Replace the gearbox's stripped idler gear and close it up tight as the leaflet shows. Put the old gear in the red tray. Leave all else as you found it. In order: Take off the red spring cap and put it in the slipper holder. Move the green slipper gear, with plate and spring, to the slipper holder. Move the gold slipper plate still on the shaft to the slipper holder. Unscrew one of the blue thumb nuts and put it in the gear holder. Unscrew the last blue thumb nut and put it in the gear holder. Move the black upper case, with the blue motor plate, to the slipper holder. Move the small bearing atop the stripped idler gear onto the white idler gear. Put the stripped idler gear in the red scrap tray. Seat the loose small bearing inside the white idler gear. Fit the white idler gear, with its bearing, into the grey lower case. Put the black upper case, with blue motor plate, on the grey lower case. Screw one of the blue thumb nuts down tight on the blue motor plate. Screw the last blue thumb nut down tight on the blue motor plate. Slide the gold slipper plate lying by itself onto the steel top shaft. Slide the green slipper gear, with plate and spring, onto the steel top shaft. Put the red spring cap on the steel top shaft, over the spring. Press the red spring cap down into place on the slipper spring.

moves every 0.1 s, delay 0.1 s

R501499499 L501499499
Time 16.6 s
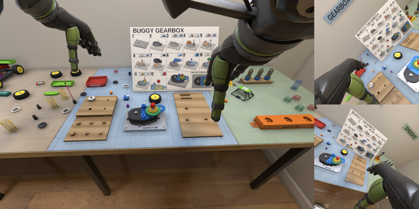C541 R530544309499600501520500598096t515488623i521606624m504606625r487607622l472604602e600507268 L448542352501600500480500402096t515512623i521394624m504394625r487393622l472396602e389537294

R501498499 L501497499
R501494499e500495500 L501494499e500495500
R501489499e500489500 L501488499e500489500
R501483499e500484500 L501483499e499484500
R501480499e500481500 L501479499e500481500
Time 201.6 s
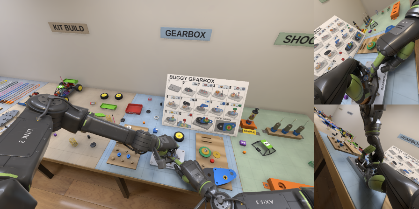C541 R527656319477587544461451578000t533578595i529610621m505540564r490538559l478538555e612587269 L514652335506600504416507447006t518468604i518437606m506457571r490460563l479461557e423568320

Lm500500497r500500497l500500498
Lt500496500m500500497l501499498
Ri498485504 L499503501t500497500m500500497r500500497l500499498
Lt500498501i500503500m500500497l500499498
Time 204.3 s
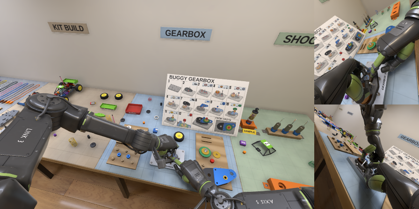C541 R527656319477587543461451578000t533578595i529610621m505540564r490538559l478538555e612587269 L513651334505600504416507447005t518467606i518439607m506455563r490457556l478458551e422567319

L500497500
L500496500
Ri498486504
L500496500
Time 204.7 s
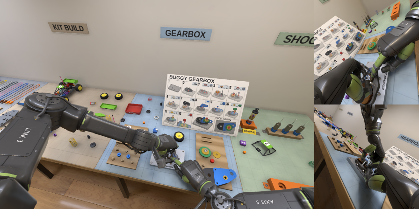C541 R527656319477587544461451578000t533578595i528609622m505540564r490538559l478538555e612587269 L513650334505600504416506447004t518466607i518440607m506455563r490457556l478458551e422567319

R500508501 L500495500
hold
L500496500t502487491i502509495
Ri499487503 L500498500
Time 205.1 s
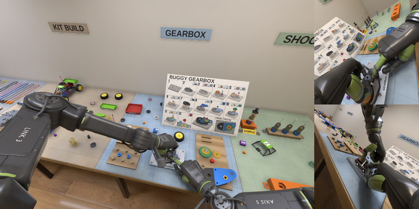C541 R527656319477587544461451578000t533578595i528609622m505540564r490538559l478538555e612587269 L514649335506600504416507447004t518466607i518441606m506455563r490457556l478458551e422566320

L499499500t501491494i501504499m500500499
L499499500t500494495i500501500
Ri498488503 L499498500
R500508500 L499498500t500495496
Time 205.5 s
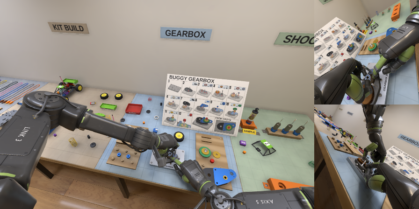C541 R527656319477587544461451578000t533578595i529609622m505540564r490538559l478538555e612587269 L514648334506600504416507447004t518466606i518439607m506455562r490457556l478458551e422565320

L499498500i500504499
Lt500494498i501506499
hold
Ri499488504
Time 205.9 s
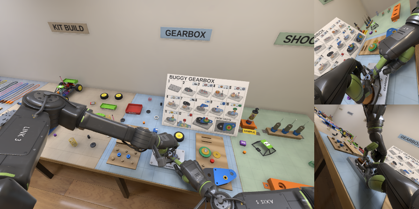C541 R527656319477587543461451578000t533578595i529609621m505540564r490538559l478538555e612587269 L513648334506600504416507447004t518466606i518439608m506455562r490457556l478458551e422565320

hold
R501507500i499489504
R501503500 L499497500t500494496i500504498
R501498498 L499494500i500503498
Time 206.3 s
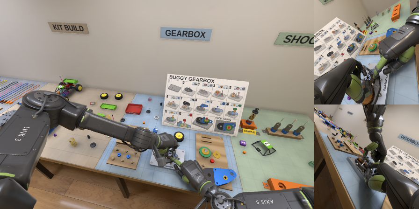C541 R527655319477587543461452578000t533578595i529609622m505540564r490538559l478538555e612587269 L513647334506600504416507447004t518466606i518439608m506455562r490457556l478458551e422565319

R502492495i498490503 L499491500t500495497m500500501
R504487492i498490503 L499490498
R506481486i500501499e509485497 L500491497t500496498i500503499r500501501
R509478480i501506498 L500493498m500500501l500501501
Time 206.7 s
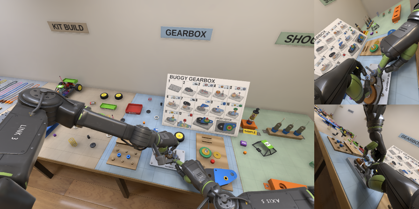C541 R529650315479589541460454580000t533578595i527599625m505540564r490538559l478538555e615583267 L513644334506600503416507447004t518466606i518439608m506455563r490457556l478458551e421562319

R510478479i501508497
R509481481i501507497
R506487486i501505498e509498485 Lm500501501
R503492492e507502487 Lr500500501
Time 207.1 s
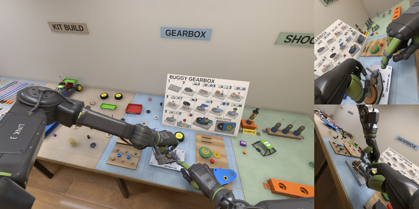C541 R532643307480589541460455580000t533578595i529609621m505540564r490538559l478538555e621579261 L513643334506600504416507447004t518466606i518439608m506455564r490458557l478459552e421562319

R501496496i500501500e503502493
Re501501497
hold
hold
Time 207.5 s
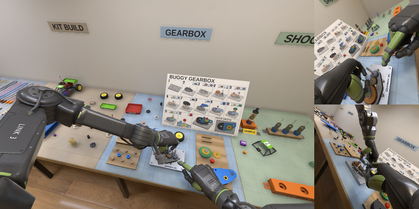C541 R533642307479589540460455580000t533578595i529610621m505540564r490538559l478538555e622579259 L513643334506600504416507447004t518466606i518439608m506456565r490458558l478459552e421561319

hold
hold
L500499498
hold
hold
L500499499
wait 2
Rt499498502m500500501
Rt498484516i498499501m500498512
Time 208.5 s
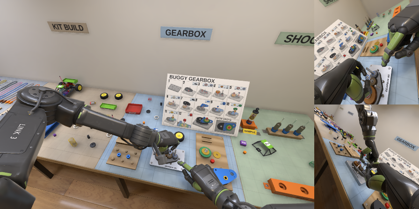C541 R533642307479589540460455580000t533578595i529610621m505540564r490538559l478538555e622579259 L514643334506600504416507447004t518466606i518439608m506456565r490458558l478459552e421562319

Rt493455530i497498502m500509539r500500501l500500501
Rt488429527i496497503m500541556r500502505l500501503
Rt485428512i497497502m502564545r500501505l501501503
Rt488452499i498497501m501548521r500501504l501501504
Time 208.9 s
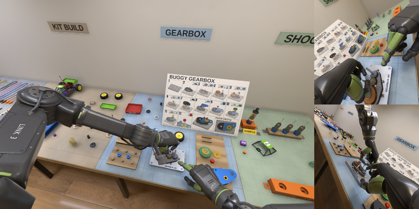C541 R533642307479589540460455580047t524523627i525608623m507562617r490539562l478538557e622579259 L514643334506600504416507447004t518466606i518439608m506456565r490458558l478459552e421562319

Rt494477495m500530502r500501503
Rm500512499r500501501
Rr500501501
hold
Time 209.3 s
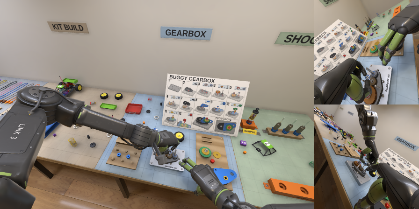C541 R533642307479589540460455580096t516488623i524606624m507605626r490540565l479539560e622579259 L514643334506600504416507447004t518466606i518439608m506456565r490458558l478459552e421562319

hold
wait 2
R503497500498503499500t499510502i500491501m500495500 L497496501500495500500
R508494502496507499500 L494494503500490500500
R514490503493510499500m500495500 L491493504500486499500
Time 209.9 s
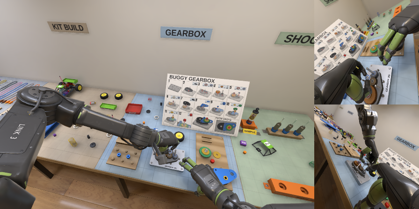C541 R534641307481590539462457582094t515493624i524600625m506603625r490540566l479539560e622578259 L513642334505600504418507443004t518466606i518439608m506456565r490458558l478459552e420562318

R519488504490514498500m500495500 L489493506500483499500
R520487504489515498500m500495500e503481505 L488493507500482499500
R521488504488515498500t500503500i500498500m500499500 L488494507499481499500
R521487505489515498500t501500500i500499500m500499500 L488495507499482498500
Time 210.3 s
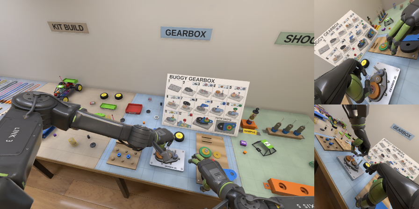C541 R541637308489595530477468592084t515498625i524597625m506598625r490540566l479539560e623573260 L509640337506600505433508427004t518466606i518439608m506456565r490458558l478459552e417565317

R521487505489516498500t500499500i500501500m500499500 L489497507499482498500
R521487504489516498500i500501500 L489497507499482498500
R521488504489515498500 L488498507498482498500
R521488505489515498500e501480504 L487498507498482498500
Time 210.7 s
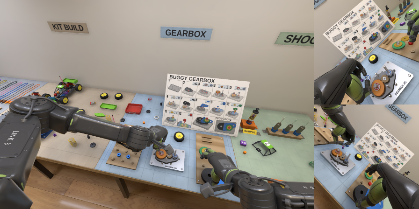C541 R551632310496599516499484599084t515497625i524596625m506597625r490540566l479539560e624566261 L504639340508600505455508411004t518466606i518439608m506456565r490458558l478459552e416568316

R519489505490514498500 L487499507498482498500e500501500
R513492503492510498500 L488499507498482498500
R508494501495506499500 L489499507499482497500
R504497500 L489499507499482497500
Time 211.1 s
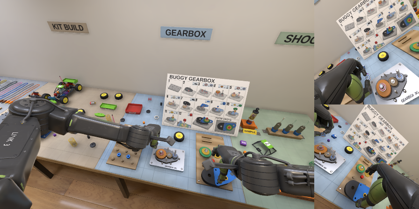C541 R559628312500600502518498598084t515497625i524596625m506597625r490540566l479539560e624559262 L499638343510599505481506402004t518466606i518439608m506456565r490458558l478459552e415569315

L487499507498482498500
L488499507498482498500
L488499507498482497500
L488499508499482497500
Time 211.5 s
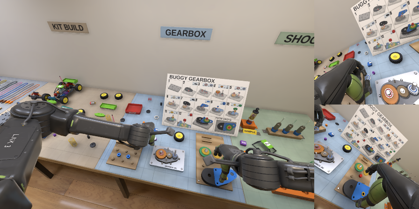C541 R560628312500600500520500598084t515497625i524596625m506597625r490540566l479539560e624558262 L494638347512599505508504400004t518466606i518439608m506456565r490458558l478459552e415571315

L487499507499483498500
L488499507498483497500
L488499507498482497500
L488499507498482497500
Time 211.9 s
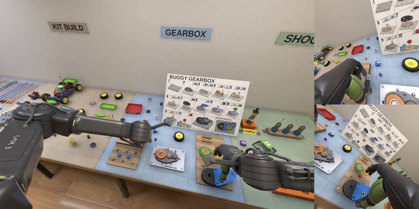C541 R560628312500600500520500598084t515497625i524596625m506597625r490540566l479539560e624558262 L489638350515599507534501406004t518466606i518439608m506456565r490458558l478459552e415573315

L488499507499482498500
L488499507499482498500
L488499507498482497500
L488499507498482497500
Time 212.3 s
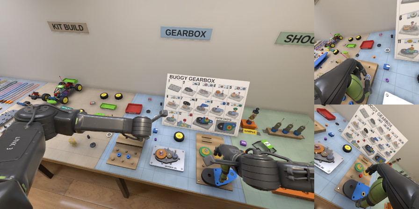C541 R560628312500600500520500598084t515497625i524596625m506597625r490540566l479539560e624558262 L484638353517598509558498419004t518466606i518439608m506456565r490458558l478459552e416574315

L488499507498482497500
L488498507498482497500
L488498507499482497500
L488499507499482497500
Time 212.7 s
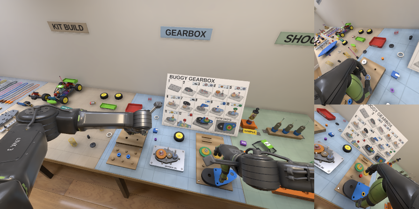C541 R560628312500600500520500598084t515497625i524596625m506597625r490540566l479539560e624558262 L479638357519598511578492438004t518466606i518439608m506456565r490458558l478459552e417575315

L488499507498482498500
L488499507498482498500
L488499507498482497500
L488499507498482497500
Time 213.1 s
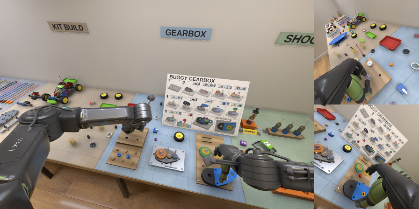C541 R560628312500600500520500598084t515497625i524596625m506597625r490540566l479539560e624558262 L473638360519597515592487464004t518466606i518439608m506456565r490458558l478459552e418577315

L488499507499483497500
L487500507499483497500
L486501508498482497500
L484503510498482497500
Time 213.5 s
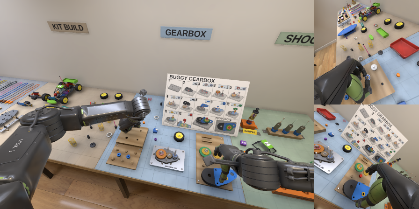C541 R560628312500600500520500598084t515497625i524596625m506597625r490540566l479539560e624558262 L469638364519597517598483486004t518466606i518439608m506456565r490458558l478459552e419577315

L483506511499483497500
L483509511499487498500
L484510509500493499500
L489508506500497500500
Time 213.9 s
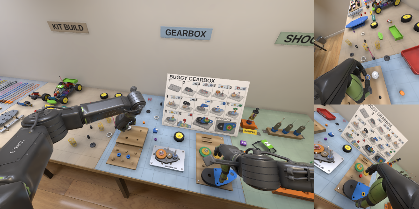C541 R560628312500600500520500598084t515497625i524596625m506597625r490540566l479539560e624558262 L461642369518596520597479512004t518466606i518439608m506456565r490458558l478459552e419579314

L493505503
L498502501
L499500500
hold
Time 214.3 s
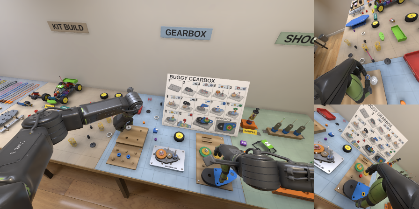C541 R560628312500600500520500598084t515497625i524596625m506597625r490540566l479539560e624558262 L459644370518596520597479513004t518466606i518439608m506456565r490458558l478459552e419579314

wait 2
L501501500
L503504502500500499500
L505507504
L505508504500500499500
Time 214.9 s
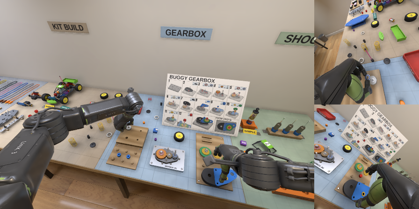C541 R560628312500600500520500598084t515497625i524596625m506597625r490540566l479539560e625558262 L460645371519596520597478513004t518466606i518439608m506456565r490458558l478459552e421580315

L504507503
L502504501
L500501499
hold
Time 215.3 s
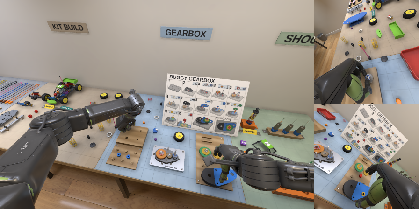C541 R560628312500600500520500598084t515497625i524596625m506597625r490540566l479539560e624558262 L461648373519596520597478513004t518466606i518439608m506456565r490458558l478459552e423581315

hold
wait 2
L500500499
L500501499
L500502499
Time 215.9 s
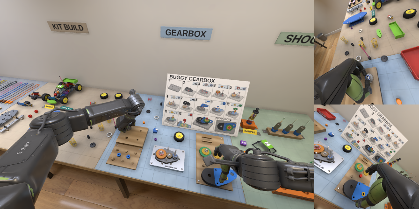C541 R560628312500600500520500598084t515497625i524596625m506597625r490540566l479539560e624558262 L461648373519596520597478513004t518466606i518439608m506456565r490458558l478459552e422581315

L499502499
L499501499
L500501499
L500501499
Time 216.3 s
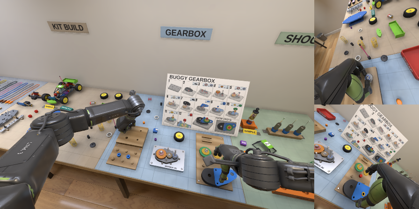C541 R560628312500600500520500598084t515497625i524596625m506597625r490540566l479539560e624558262 L461650373519596520597478513004t518466606i518439608m506456565r490458558l478459552e423582315

L500502499
L499503499
L500499499t501495497i501504499r500500499
Lt501494497m500499499
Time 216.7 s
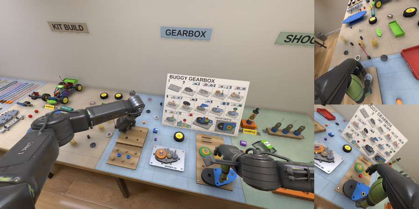C541 R560628312500600500520500598084t515497625i524596625m506597625r490540566l479539560e624558262 L461650373519596520597478513003t518466606i518439607m506456565r490458558l478459552e423582315

Ll500499499
Lm500499499r500499499
Lm500500499
hold
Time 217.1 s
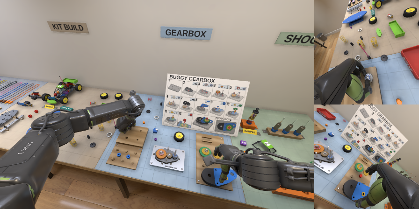C541 R560628312500600500520500598084t515497625i524596625m506597625r490540566l479539560e624558262 L461650373519596520597478513004t518466606i518439608m506455564r490457557l478458551e423582315

Lr500500499
L499499499t500497499i500502500
L499498499t500501500i500499500r500500501
L500495499500501500500t500503500i500498500r500500501
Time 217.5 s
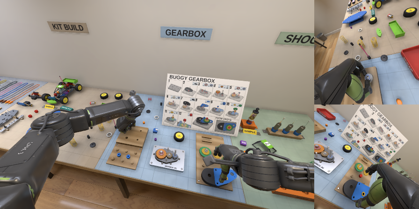C541 R560628312500600500520500598084t515497625i524596625m506597625r490540566l479539560e624558262 L461650373519596520597478513004t518466606i518439608m506455563r490457556l478458551e423582315

L501492499500502501500t500504501i500496500
L504490497499506504500t500503500m500500501
L508490494497511507500m500500502l500501501
L511490492496514508500t500501500m500501504r500500502l501502502
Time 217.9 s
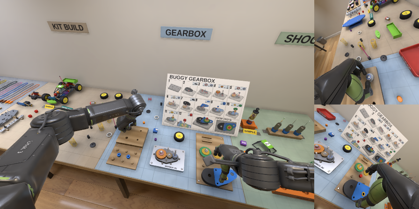C541 R560628312500600500520500598084t515497625i524596625m506597625r490540566l479539560e625558262 L462647372517597517598482507009t518470606i518435608m506455563r490457557l478458551e423581315

L512491491497516509500m500501507r500503504l500501502
L512491492497516509500t499501500m500501507r500503504l501501506
L512492492497516509500m500500506r500500502l501501505
L512492492497516508500r500500502l500500503
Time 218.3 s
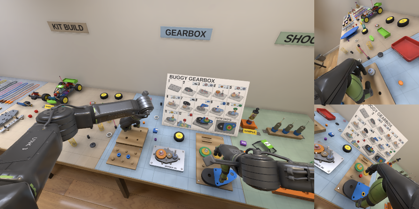C541 R560628312500600500520500598084t515497625i524596625m506597625r490540566l479539560e624558262 L467644368507599509599495485010t518470606i518435608m506457571r490460561l478460556e427578317

L510493491497516507500m500500502r500500502l500500502
L511494491498517505500
L511494491499517504500r500500502
L510495492499517504500r500500502
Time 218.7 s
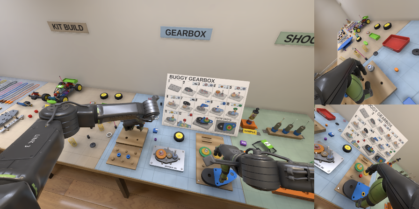C541 R560628312500600500520500598084t515497625i524596625m506597625r490540566l479539560e624558262 L471641365499600505592503461010t517471606i518435608m506457574r490460563l478460559e429576319

L510496491499518503500r500500502
L510496491500518502500r500500502l501501501
L509496491500518502500
L510497492500518501500
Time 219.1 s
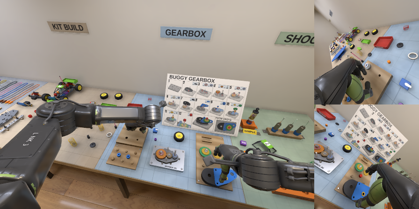C541 R560628312500600500520500598084t515497625i524596625m506597625r490540566l479539560e624558262 L476640362496600504578506438010t517471606i518435608m506457574r490460566l479461560e428574319

L510497491500518501500
L509497491500518500500
L509498491500519500500
L509498491500519500500
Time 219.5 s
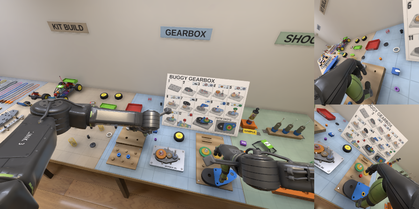C541 R560628312500600500520500598084t515497625i524596625m506597625r490540566l479539560e624558262 L480639358496600505558507419010t517471606i518435608m506457574r490460566l479461560e425572319

L510498491501518500500
L510497492501518499500
L509497492500518499500
L509497491500519500500
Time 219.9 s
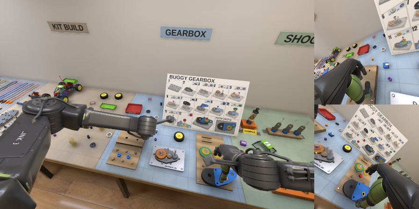C541 R560628312500600500520500598084t515497625i524596625m506597625r490540566l479539560e624558262 L485638355498600507534507406010t517471606i518435608m506457574r490460566l479461560e421570318

L509498491500519500500
L509498491500518500500
L509497492500518499500
L509497492500518499500
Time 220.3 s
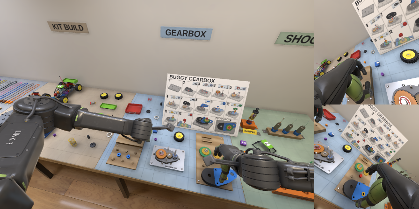C541 R560628312500600500520500598084t515497625i524596625m506597625r490540566l479539560e624558262 L489638352499600507507507400010t517471606i518435608m506457574r490460566l479461560e418568317

L510497491500519500500
L509498491501518500500
L509497492501518500500
L510497492500518500500
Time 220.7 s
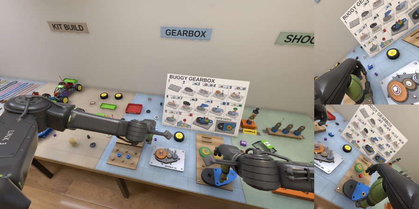C541 R560628312500600500520500598084t515497625i524596625m506597625r490540566l479539560e624558262 L493637349501600507479507402010t517471606i518435608m506457574r490460566l479461560e414566315

L510497491500519499500
L509498491500519499500
L509498492500518500500
L509497492500518500500
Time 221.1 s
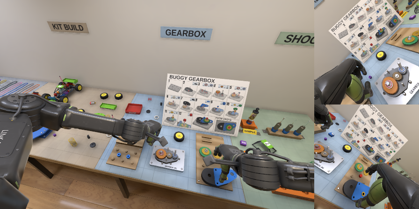C541 R560628312500600500520500598084t515497625i524596625m506597625r490540566l479539560e624558262 L498637346503600506453507412010t517471606i518435608m506457574r490460566l479461560e412564314

L510497491500519499500
L510498491500518499500
L511499491501518500500
L514502489501518500500
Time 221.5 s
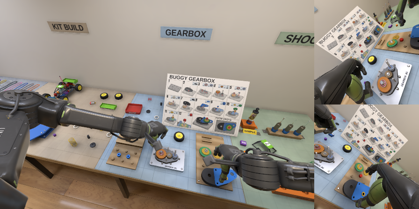C541 R560628312500600500520500598084t515497625i524596625m506597625r490540566l479539560e624558262 L502636342505600505431507428010t517471606i518435608m506457574r490460566l479461560e411561314

L517505486500518500500
L519508484500513500500
L519511485500507500500
L515511487
